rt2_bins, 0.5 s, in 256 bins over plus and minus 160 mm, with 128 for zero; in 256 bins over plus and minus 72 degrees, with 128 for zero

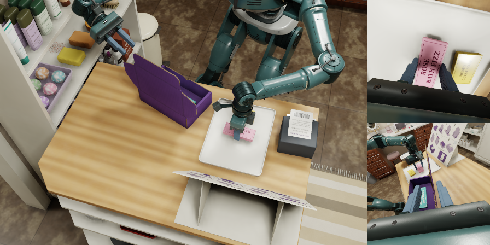R 626 -120 1091, -1 91 -42, 100 2 1, 35. L 530 290 846, 1 0 -100, -95 -31 0, 45. Base. Camera 1246 690 2051, -42 -39 -82, -63 77 -4

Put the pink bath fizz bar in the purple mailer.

0 128 128 128 128 128 128 174 129 80 177 128 128 119 168 128 128 128
